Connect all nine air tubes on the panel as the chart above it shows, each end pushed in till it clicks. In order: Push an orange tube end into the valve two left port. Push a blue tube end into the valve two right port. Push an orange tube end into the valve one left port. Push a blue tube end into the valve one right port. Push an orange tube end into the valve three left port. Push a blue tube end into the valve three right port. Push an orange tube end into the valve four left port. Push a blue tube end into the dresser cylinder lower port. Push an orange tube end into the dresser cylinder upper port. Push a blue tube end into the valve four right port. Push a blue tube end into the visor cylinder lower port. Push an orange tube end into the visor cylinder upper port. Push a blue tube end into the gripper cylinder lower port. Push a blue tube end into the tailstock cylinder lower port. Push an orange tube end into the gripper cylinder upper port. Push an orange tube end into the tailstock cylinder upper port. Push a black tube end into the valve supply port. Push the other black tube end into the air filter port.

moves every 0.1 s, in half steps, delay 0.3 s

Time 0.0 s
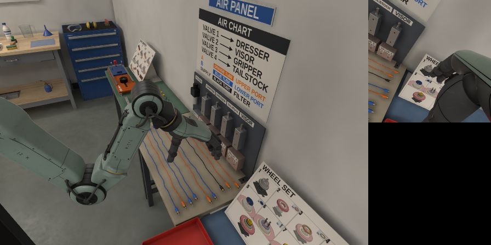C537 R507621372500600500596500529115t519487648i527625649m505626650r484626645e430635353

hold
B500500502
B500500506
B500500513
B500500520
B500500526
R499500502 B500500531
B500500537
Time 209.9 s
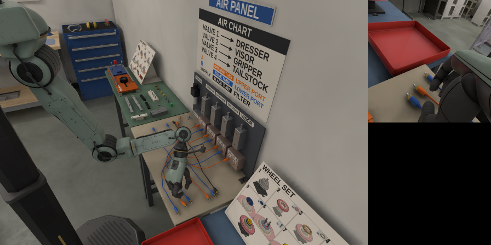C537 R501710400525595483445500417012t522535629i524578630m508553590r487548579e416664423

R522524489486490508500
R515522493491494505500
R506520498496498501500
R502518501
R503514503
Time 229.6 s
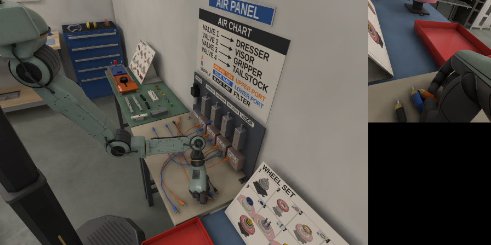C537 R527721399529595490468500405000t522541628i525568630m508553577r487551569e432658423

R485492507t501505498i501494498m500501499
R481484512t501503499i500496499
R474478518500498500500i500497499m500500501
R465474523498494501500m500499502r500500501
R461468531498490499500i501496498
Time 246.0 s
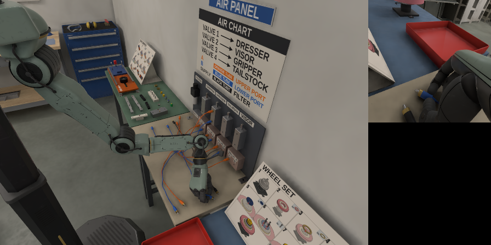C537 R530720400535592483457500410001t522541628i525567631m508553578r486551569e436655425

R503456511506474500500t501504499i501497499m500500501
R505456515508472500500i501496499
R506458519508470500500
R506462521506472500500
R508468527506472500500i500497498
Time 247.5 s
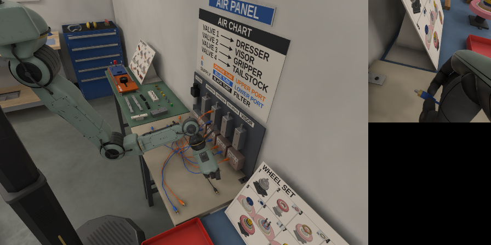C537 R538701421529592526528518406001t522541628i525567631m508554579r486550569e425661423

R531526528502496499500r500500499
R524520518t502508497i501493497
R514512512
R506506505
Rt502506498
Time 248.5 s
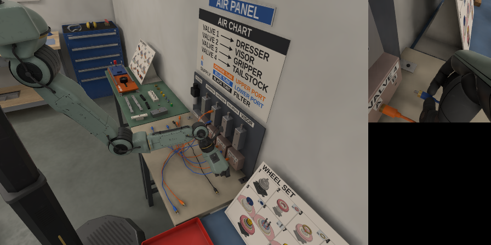C537 R549710432524591533541522411000t522542629i525567631m508554576r486551568e434656425

R522500510506498498500t502509496m500500499r500500499
R522500512506498498500
R522498510505500496500m500500499
R516498506
R512498505502500499500
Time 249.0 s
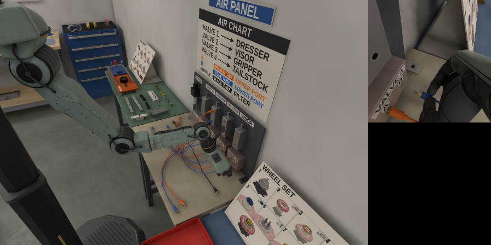C537 R552710434525590537542524412000t522542628i525567631m508554577r486551568e436655425

R510498505
R507500504
R507502504
R507500504
R507498504
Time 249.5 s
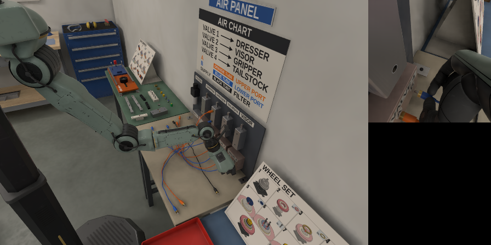C537 R557709436526588539542526413000t522542628i525567631m508554576r486551568e441652426

R508498506t502510496i502490495
R511498507t502512495i502488494
R513498509t503513494i503487493
R516498510t504515493i503485491
R518496511t505516492i503483489
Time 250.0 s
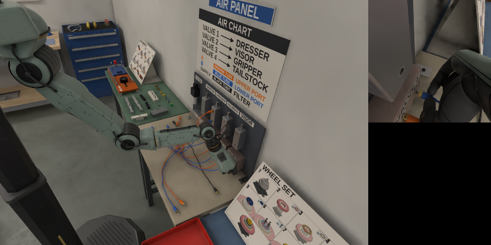C537 R558710436526588539542526413000t522542628i525567631m508554576r486551568e442651426

R521494513t505516492i501481488
Ri502482489
hold
R506498505
R501498504
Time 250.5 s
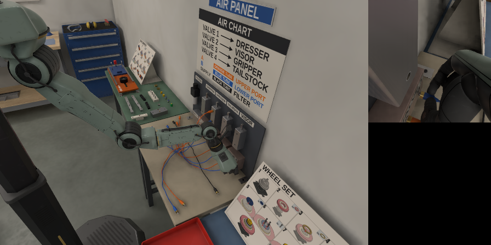C537 R560710437525588539542526413000t520543628i524567631m508554576r486551568e444649426

R499498504
R501498502
hold
hold
Rt502509496i501490495
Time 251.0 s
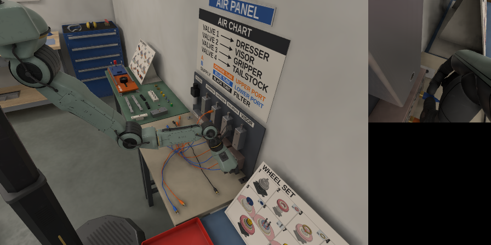C537 R560710437526588539542526413000t522543628i525567631m508554576r486551568e444650426

Rt499500500i500499500
Rt500499500i500501500
hold
Rt500499500i500501500
Rt500499500i500501500
Rt501494500i500505499m500500501r500500501
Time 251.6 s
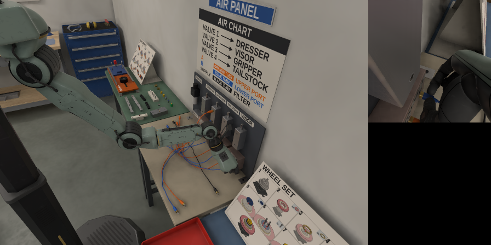C537 R560709437526588539542526413000t522542629i525568632m508554576r486551568e444649426

Rt501491501i499511498m500499506r500498505
Rt500490501i498512499m500500507r500499506
Rt500494500i498507500m500500507r500499507
Rt500499499m500500507r500499506
Rm500499506r500499505
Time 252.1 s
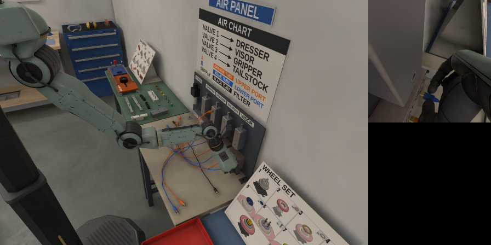C537 R560710437526588539542526413009t522536629i525575631m508553578r486551569e444649426

R498498499t500501500
R495494497
R492488494r500500501
R486484489
R481480487
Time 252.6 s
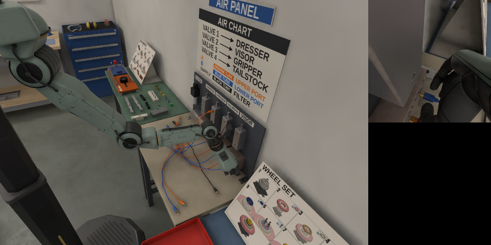C537 R560709437526588539542526413016t522531628i523582631m508552589r486549579e444650426

R474476485500502500500
R468472483498504501500
R458472479496508501500
R448470474494514502500
R436470469493518504500
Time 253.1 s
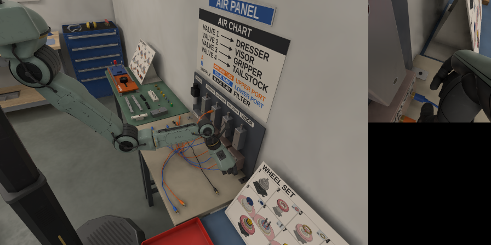C537 R555704434526588539541526413016t522532629i523582631m508552589r486549580e437654425

R430472463493520504500
R427478459493522504500
R425484458493522504500
R423488459491522505500
R424494456490522503500
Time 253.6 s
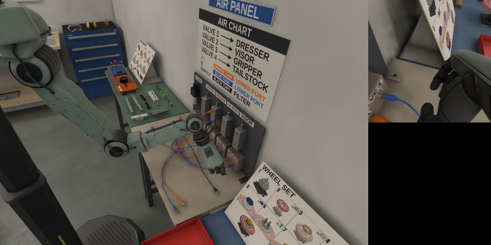C537 R541696426530591530529522407016t522532629i523582631m508552589r486549580e428659424

R423498454490524503500
R423502454491524505500
R425504454491522505500
R425508452491522505500
R424514450491524505500
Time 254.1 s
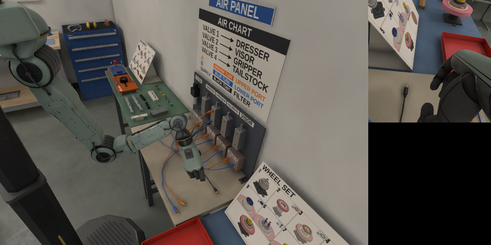C537 R517693412533593515505514401016t522532629i523582631m508552589r486549580e411666421

R429520451490524503500
R431524450490524503500
R437530450491522505500
R444536452493520504500
R458542458494516502500
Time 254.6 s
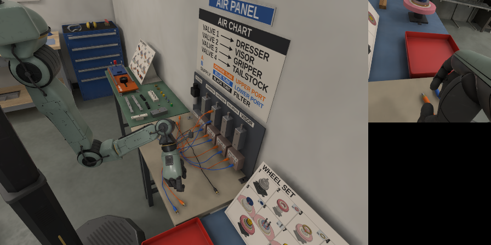C537 R499696400532595502486507401016t522532629i523582631m508552589r486549580e400669419

R475544466494510502500
R491540476496506501500
R500530485
R502518493
hold
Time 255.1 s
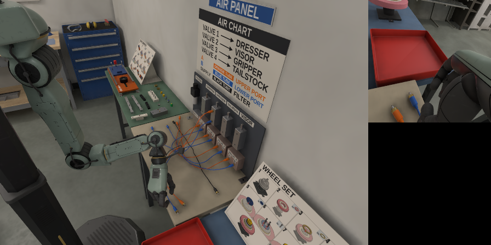C537 R485707386530595491469500405016t522532629i523582631m508552589r486549580e389670417

hold
hold
R508508498
R517516493
R522522491
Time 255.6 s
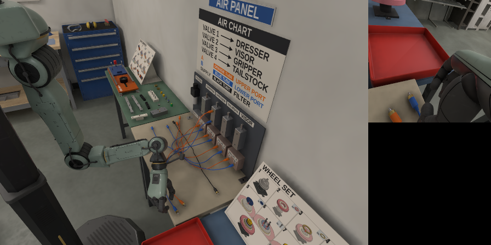C537 R485710385530595490469500405016t522532629i523582631m508552589r486549580e389670417

R525524492
R517522495
R506520498
R500518500
R500516500
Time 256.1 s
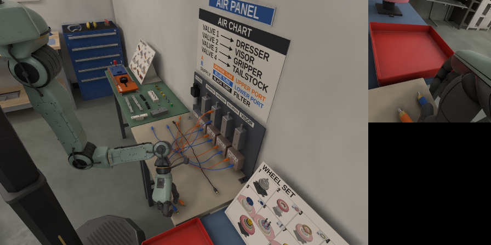C537 R491716383529595490469500405016t522532629i523582631m508552589r486549580e394670417

R500514500
R500512500
R500508500
hold
Ri500499500
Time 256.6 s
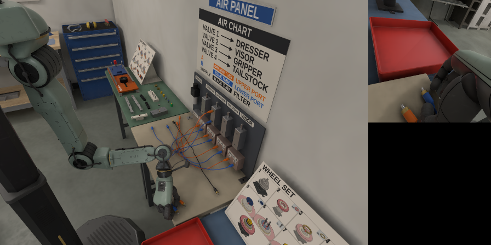C537 R491720383530595490469500405016t522532629i523582631m508552589r486549580e394670417

hold
hold
Rt500501500i500498500
Rt500505500i501495500
hold
hold
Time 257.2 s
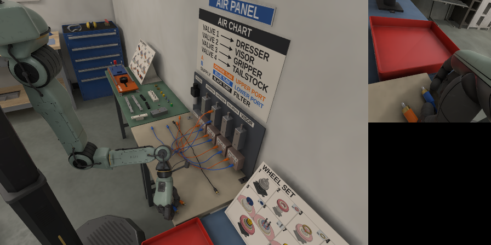C537 R491721383530595490469500405015t522532628i523581630m508552589r486549580e394670417

hold
Ri500499500
Rt500497500
Rt500500499i500497499m500500499r500500499
Rt500503499i501494498m500500496r500500496
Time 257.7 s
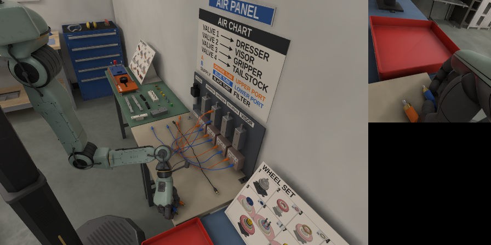C537 R491721383530595491469500405009t523536628i524576630m508552589r486549580e393670417

Rt500506498i501493497
Ri501494498m500500496r500500497
Rt500501500i500499500m500500496r500500497
R500500500t500499502i500501502m500500496r500500497
Rt500499501r500501497
